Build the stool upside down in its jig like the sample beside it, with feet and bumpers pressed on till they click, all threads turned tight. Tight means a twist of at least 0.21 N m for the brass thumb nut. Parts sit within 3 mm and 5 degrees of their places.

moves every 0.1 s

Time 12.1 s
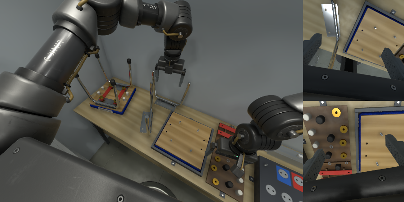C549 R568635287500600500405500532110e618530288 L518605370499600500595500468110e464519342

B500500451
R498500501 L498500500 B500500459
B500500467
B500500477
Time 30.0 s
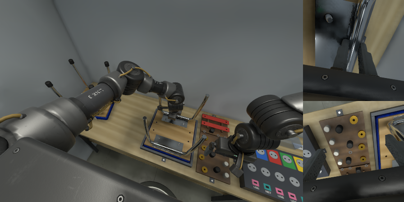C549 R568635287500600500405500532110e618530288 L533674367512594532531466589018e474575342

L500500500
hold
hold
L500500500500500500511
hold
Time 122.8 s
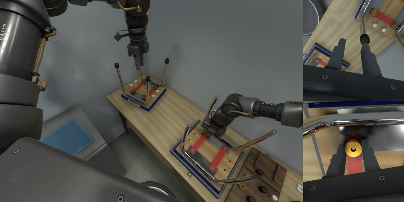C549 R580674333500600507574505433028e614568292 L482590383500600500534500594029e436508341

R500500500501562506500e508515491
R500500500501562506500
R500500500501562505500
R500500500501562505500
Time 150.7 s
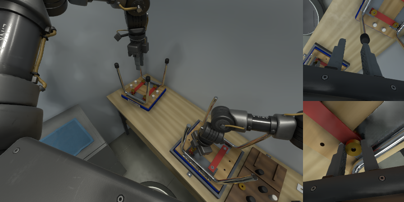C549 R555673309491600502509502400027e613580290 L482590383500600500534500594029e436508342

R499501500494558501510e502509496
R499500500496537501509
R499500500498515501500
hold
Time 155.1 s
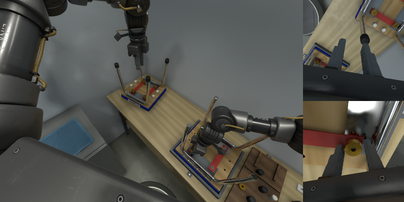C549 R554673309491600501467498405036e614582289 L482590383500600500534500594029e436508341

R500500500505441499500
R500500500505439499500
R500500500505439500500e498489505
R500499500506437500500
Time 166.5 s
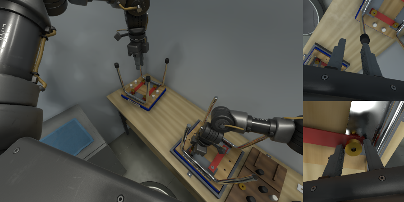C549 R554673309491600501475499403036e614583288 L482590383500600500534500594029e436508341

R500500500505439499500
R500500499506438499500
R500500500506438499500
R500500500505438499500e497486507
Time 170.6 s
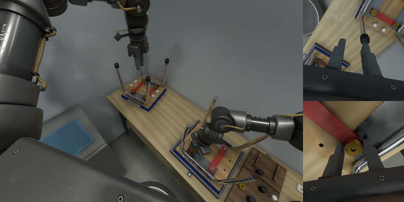C549 R554674309491600501530504405036e613580290 L482590383500600500534500594029e436508342

R500500500506438500500e498487506
R500499500505438499500
R500499500505438499500
R500500500506438499500
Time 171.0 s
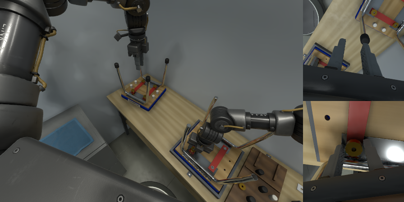C549 R554674309491600501593508465036e611574293 L482590383500600500534500594029e436508341

R500500500506438500500
R500499500505438500500e494486507
R500500499505439499500
R500500500506438499500
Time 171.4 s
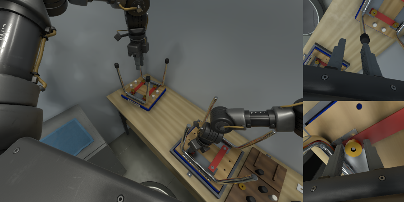C549 R554674309491600501586507551036e609569296 L482590383500600500534500594029e436508342

R500500500505442500487
R500499500503463500500
R500500500501485500500
R500500500
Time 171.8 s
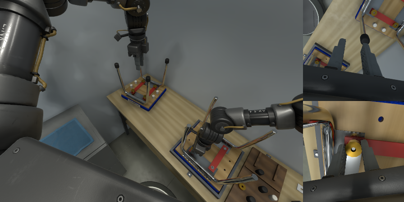C549 R554674309491600501545503589027e608567297 L482590383500600500534500594029e436508342

R500500500500504500500
R500500500498526500494e503503498
R500500500496548501500
R500500500494560501500
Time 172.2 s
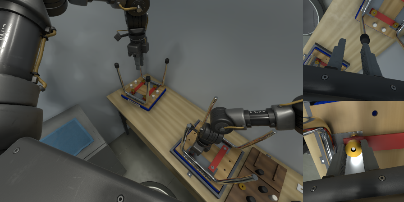C549 R554674309492600502573504569027e609569296 L482590383500600500534500594029e436508342

R500500499493562502500e506511494
R500500499494562502500
R500500499494562502500
R499500499494562502500
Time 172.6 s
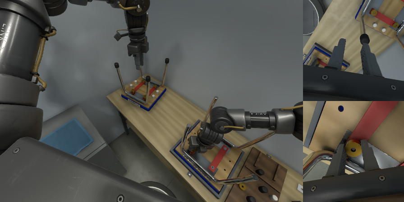C549 R555673309492600502599508486027e611573293 L482590383500600500534500594029e436508341

R499500499494562502500e505511493
R499500499495562502500
R499500500495562502500
R499500500495562501500
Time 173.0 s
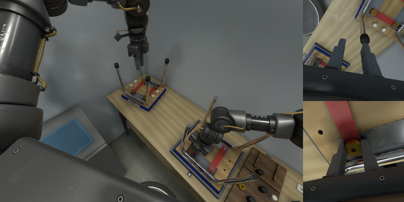C549 R555674309491600501551505414027e613579291 L482590383500600500534500594029e436508341

R499500500495562501500e502510495
R499501500495562501500
R499501500494558501510
R499500500496538501509
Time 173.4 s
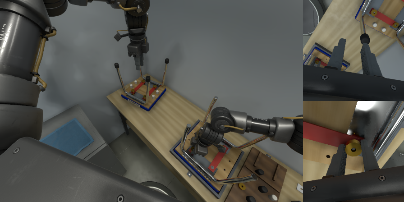C549 R555674309492600502467499406027e613583289 L482590383500600500534500594029e436508342

R499500500498515501500
hold
hold
hold
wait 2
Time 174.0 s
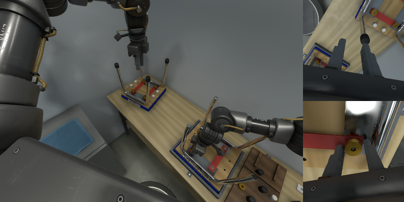C549 R554674309491600501454497411036e614584288 L482590383500600500534500594029e436508342

R500500500502478500500
R500500500504457500500e499490505
R500500500505447499500
R500500500505446499500
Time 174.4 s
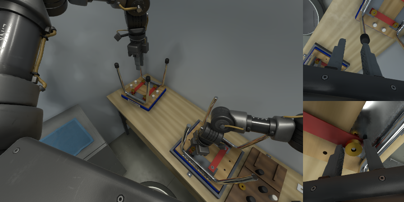C549 R554674309491600501502502400036e613581290 L482590383500600500534500594029e436508342

R500500500505446499500
R500499500505446499500
R500499500505446500500e497488506
R500500500504449500500
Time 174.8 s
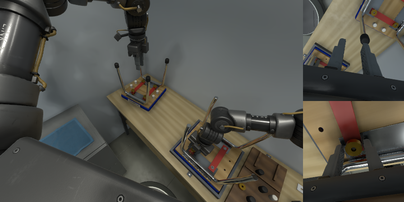C549 R554674309491600502572507431036e612577291 L482590383500600500534500594029e436508341

R500500500502468500500
R500500500501487500500
hold
R500500499500500500484
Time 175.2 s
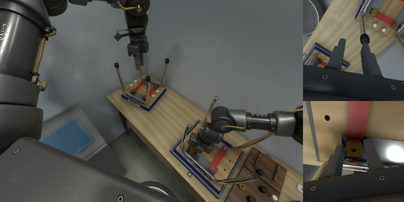C549 R554674309491600501589509455036e612575292 L482590383500600500534500594029e436508341

hold
hold
hold
hold
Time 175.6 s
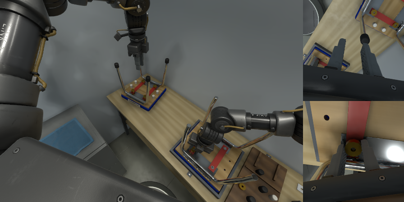C549 R554674309491600501589508455028e612575292 L482590383500600500534500594029e436508341

hold
hold
R500500500500501500490
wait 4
R500500500498522500500
R500500500497544501500
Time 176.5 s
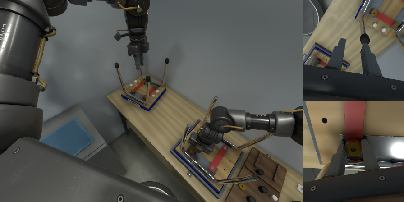C549 R554674309492600501579507438029e612576292 L482590383500600500534500594029e436508341

R500500500496555501500
R500500500496552502490e503507495
R499500500497535502500
R500500500499514501500
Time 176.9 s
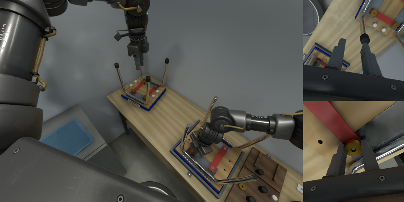C549 R554674309491600501531503405027e612579291 L482590383500600500534500594029e436508342

hold
R499500500501501500492
hold
hold
R499500500499520501500
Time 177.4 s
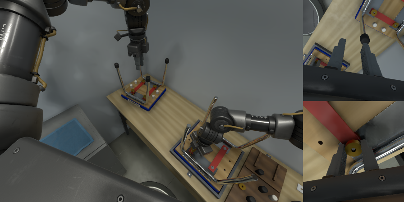C549 R554674309492600501529503404027e612579291 L482590383500600500534500594029e436508341

R499500500497536501500
R500500500498530501500
R501500500499514500490
R500500500500504500490
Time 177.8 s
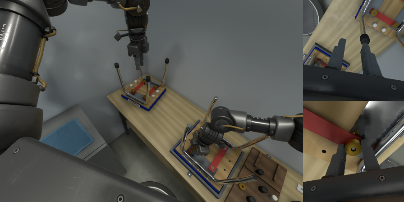C549 R554674309491600501497501400029e613581289 L482590383500600500534500594029e436508341

R500500500500501500490
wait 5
R500500500500501500510
R500500500500501500507
hold
hold
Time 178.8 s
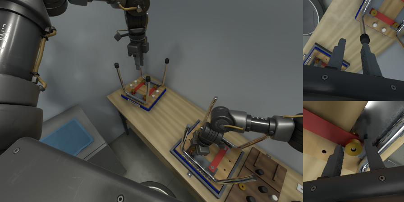C549 R554674309491600501496500400036e613581289 L482590383500600500534500594029e436508341

hold
hold
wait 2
R501493500
R503485499500499500500
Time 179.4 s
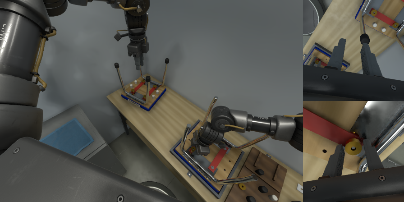C549 R555672309491600501496501400036e613581289 L482590383500600500534500594029e436508341

R508481495501494500500
R514483489501489499504
R524489482501480499500
R532497475502473498500
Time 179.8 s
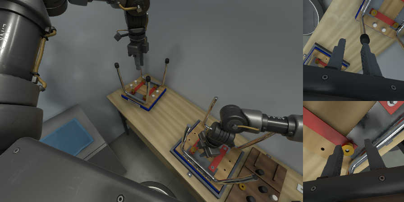C549 R562666304492600501518502402040e620575286 L482590383500600500534500594029e436508341

R538503471502469498500
R539504470502467498500
R540504469501465498500e531493467
R539504469501465498500e530492465
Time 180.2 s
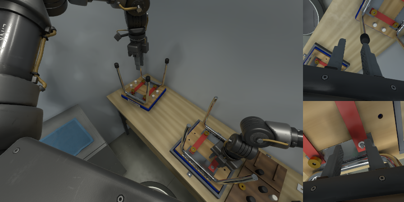C549 R578668291495600501561504421040e632573274 L482590383500600500534500594029e436508342

R540505469501466498500e528493462
R540505469501466498500
R540505470501466498500
R539505470501466498500
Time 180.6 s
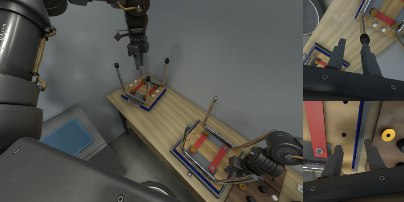C549 R595670279497600500591503460040e644571257 L482590383500600500534500594029e436508341

R536506471501468498500
R532508475500471498500
R524509482500479498500
R515509489500487499500
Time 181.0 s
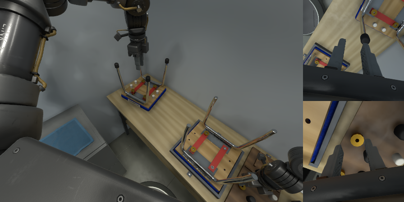C549 R607673269500600500600500495040e650570241 L482590383500600500534500594029e436508342

R507506495500494500500
R502502499500498500500
hold
R499500500
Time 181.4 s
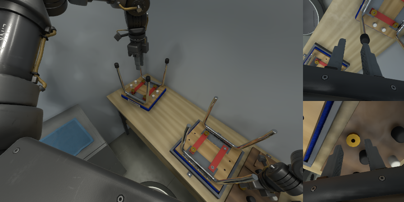C549 R608674269500600500600500498040e651570238 L482590383500600500534500594029e436508341

hold
hold
R500505499
R500511499
R499517499
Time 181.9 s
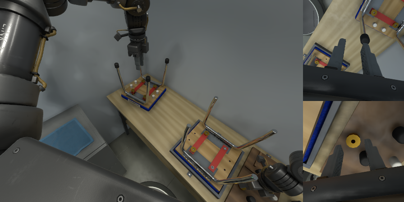C549 R608677268500600500600500498040e650572239 L482590383500600500534500594029e436508342

R499519500
R499516499e497506506
R500512500e497505505
R500506500
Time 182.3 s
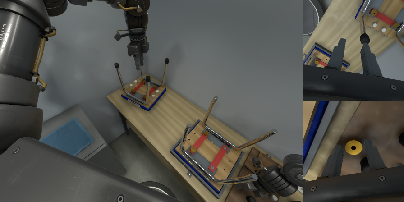C549 R608683268500600500600500498040e649575241 L482590383500600500534500594029e436508341

R500502500
hold
R500500500500500500484
hold
